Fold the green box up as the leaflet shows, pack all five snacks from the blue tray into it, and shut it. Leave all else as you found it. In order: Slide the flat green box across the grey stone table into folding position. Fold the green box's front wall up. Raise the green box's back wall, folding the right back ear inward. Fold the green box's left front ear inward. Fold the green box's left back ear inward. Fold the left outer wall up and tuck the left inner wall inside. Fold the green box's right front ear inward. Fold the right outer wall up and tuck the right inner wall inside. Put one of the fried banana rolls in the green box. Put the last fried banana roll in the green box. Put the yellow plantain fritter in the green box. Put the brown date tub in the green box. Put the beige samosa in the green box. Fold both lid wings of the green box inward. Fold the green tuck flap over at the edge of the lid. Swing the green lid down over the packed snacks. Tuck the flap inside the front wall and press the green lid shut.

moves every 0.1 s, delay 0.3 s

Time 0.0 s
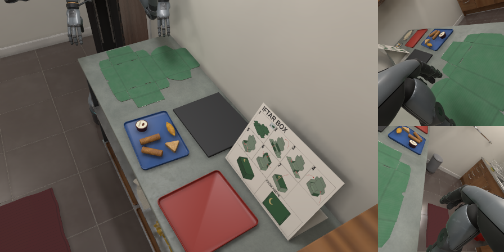C547 R356733634500600500506500400096t517487622i529606624m506607625r482607621e265692671 L463735656500600501494499600096t517513622i529394624m506393625r482393621e444752737

hold
B500500498
B500500492
B500500483
B501500474
R498500500 B501500466
L498500499 B501500458
B501500452
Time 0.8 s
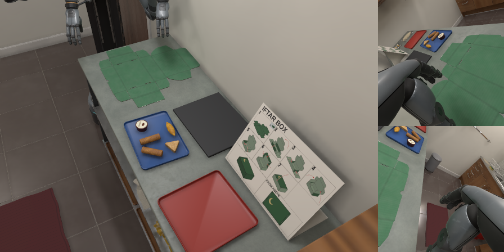C547 R354733634500600500504500400096t517487622i529606624m506607625r482607621e263692673 L461735654500600501497499600096t517513622i529394624m506393625r482393621e443752735

L499499500 B501500446
B501500440
R499500500 B501500434
L499500500 B501500429
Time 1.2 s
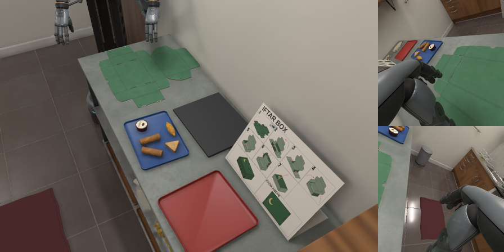C547 R336733635500600500490500401096t517487622i529606624m506607625r482607621e250692688 L444735639500600501511499599096t517513622i529394624m506393625r482393621e438752720

B501500425
B501500421
B501500418
B502500417
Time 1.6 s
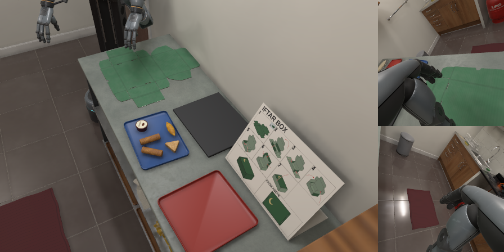C547 R311733640500600500470500405096t517487622i529606624m506607625r482607621e238692711 L418735623500600501530499595096t517513622i529394624m506393625r482393621e427752703

B502500417
B502500417
R500500501 B501500416
B501500417
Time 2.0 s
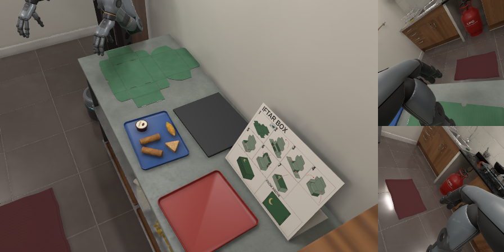C547 R283733654500600500448500415096t517487622i529606624m506607625r482607621e229692740 L382735610501600500553499585096t517513622i529394623m506393625r482393621e411752686

L500499501 B501500420
B502500424
B502500429
B501500433
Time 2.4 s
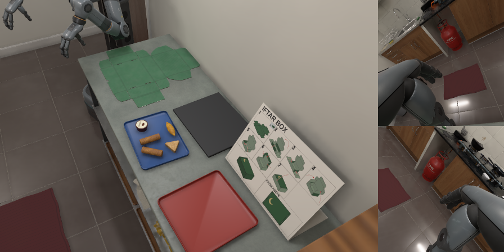C547 R258734674500600500428500430096t517487622i529606624m506607625r482607621e228692771 L344735607501600500572499569096t517513622i529394623m506393625r482393621e391751673

B501500439
R501499500 B501500445
L501500500 B501500452
B501500459
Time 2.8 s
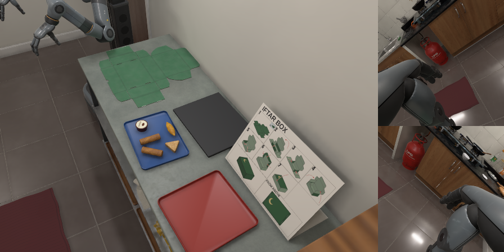C547 R244734693500600500417500445096t517487622i529606624m506607625r482607621e231692790 L315735611501600500584499555096t517513622i529394623m506393625r482393621e376751668

L501500499 B501500466
R501500499 B500500474
B500500482
R501499499 L502500499 B500500490
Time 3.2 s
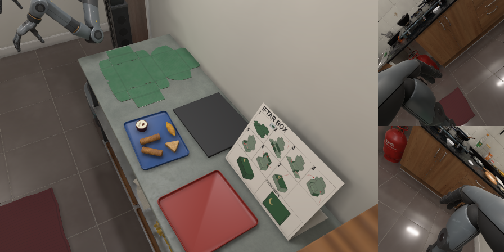C547 R234733711500600500409500459096t517487622i529606624m506607625r482607621e238692811 L292735619501600500592499540096t517513622i529394623m506393625r482393621e360751665

L502500499 B501500498
B504500504
B508500509
B513500513
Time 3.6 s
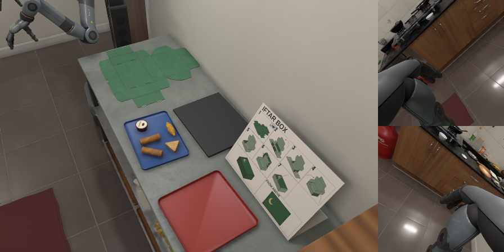C547 R232733717500600500407500464096t517487622i529606624m506607625r482607621e240692814 L285735622501600500593499536096t517513622i529394623m506393625r482393621e357751664

B517500518
B521500522
R500501499 B526501526
B530501530
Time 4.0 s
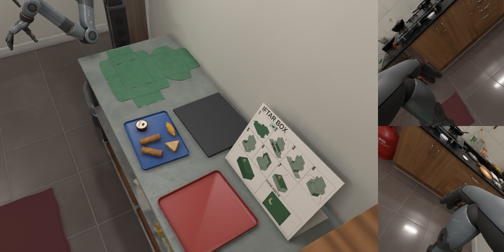C547 R230733712500600500408500461096t517487622i529606624m506607625r482607621e233692808 L286735619501600500592500538096t517513622i529394623m506393625r482393621e355752663

B534501533
R499500499 L500501499 B538501535
B542501540
B545502545
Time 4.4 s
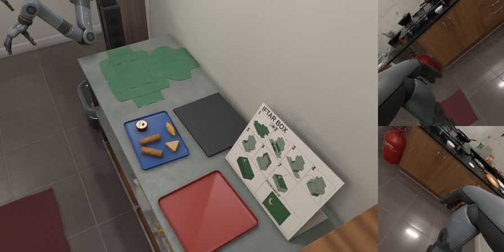C547 R223733697500600500411500454096t517487622i529606623m506607625r482607621e217692792 L287735609501600500589500546096t517513622i529394623m506393625r482393621e352752658

L500500499 B549502549
B553503552
R500501498 B556503554
B559503557
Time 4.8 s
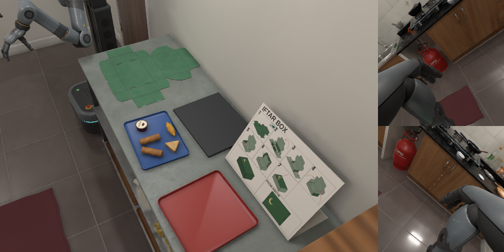C547 R216733677500600500417500444096t517487622i529606623m506607625r482607621e202692774 L288735596501600500583499555096t517513622i529394623m506393625r482393621e349752653

B562503558
B563504561
B566504565
B569505567
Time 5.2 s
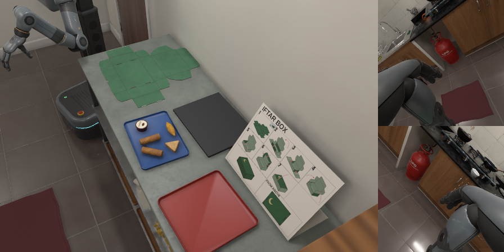C547 R209733640500600500429500430096t517487622i529606624m506607625r482607621e175692728 L295735575501600500572499570096t517513622i529394623m506393625r482393621e343752641

L501501499 B570505567
B571505569
B573505569
B574505571
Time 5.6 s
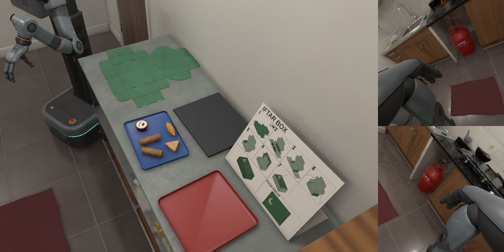C547 R209733601500600500444500417096t517487622i529606624m506607625r482607621e158692679 L307735554501600500556499583096t517513622i529394623m506393625r482393621e341752628

B575505572
B575505572
B575506572
B575506573
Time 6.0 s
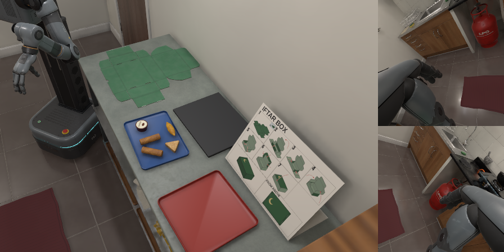C547 R218733559500600500463500407096t517487622i529606624m506607625r482607621e151692624 L323735535501600500537499593096t517513622i529394623m506393625r482393621e340752614

B575506571
B574505569
L501500500 B573505569
B572505570
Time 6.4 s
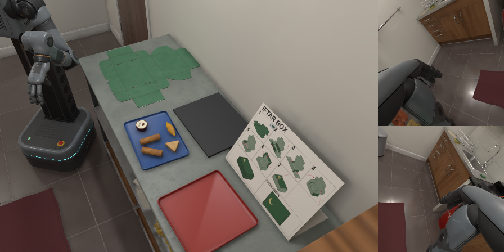C547 R236733519500600500485500401096t517487622i529606623m506607625r482607621e157692568 L345735519500600501515499599096t517513622i529394623m506393625r482393621e344752600

B571505569
B569505566
B567505564
B565505563
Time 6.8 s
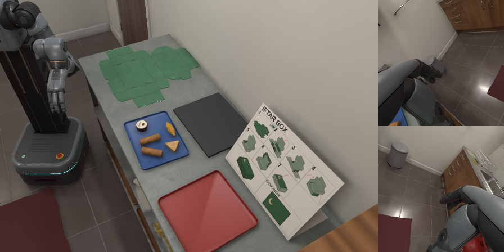C547 R262733485500600500507500400096t517487622i529606624m506607625r482607621e174692516 L368735508500600501494499600096t517513622i529394623m506393625r482393621e349752587

B563505559
B560504555
B558504551
B554503548
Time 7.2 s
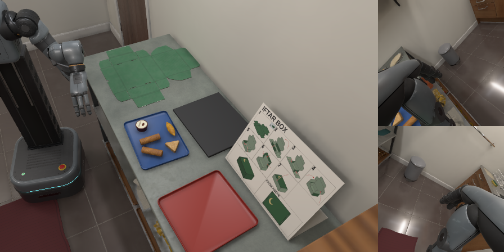C547 R288733462500600500524500403096t517487622i529606624m506607625r482607621e192692482 L389735504500600501476499597096t517513622i529394623m506393625r482393621e355752580

B550503545
B547502541
B543502538
L499500500 B539502534
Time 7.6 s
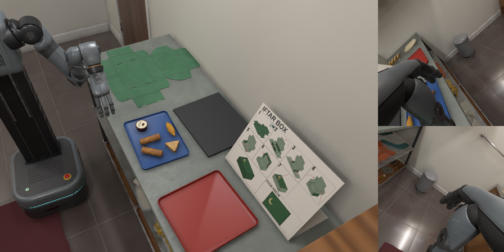C547 R321734443500600500542500409096t517487622i529606623m506607625r482607621e226692441 L412735503500600501458499591096t517513622i529394623m506393625r482393621e365752570

B536501531
R499499501 B532501526
B528501522
B524501519
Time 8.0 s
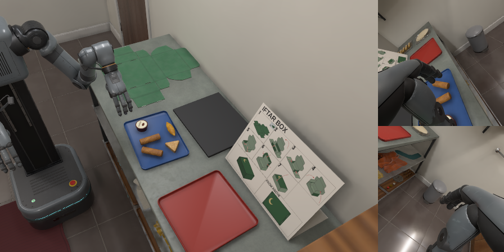C547 R345734434500600500554500416096t517487622i529606624m506607625r482607621e249692421 L427735505500600501447499585096t517513622i529394623m506393625r482393621e371752566

R498499501 L500499500 B520500514
R498499500 B515500511
B510500508
B506500506
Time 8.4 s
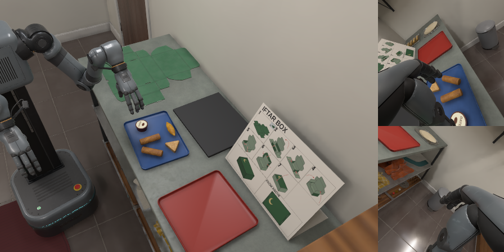C547 R360734430500600500560500420096t517487622i529606623m506607625r482607621e264692410 L436736507500600501440499580096t517513622i529394623m506393625r482393621e376752563

hold
hold
hold
hold
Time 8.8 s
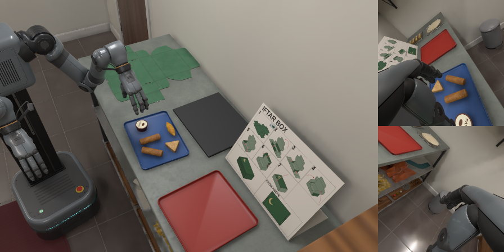C547 R364733428500600500562500421096t517487622i529606623m506607625r482607621e267692407 L439735506500600501439499579096t517513622i529394623m506393625r482393621e378751562

hold
hold
hold
hold
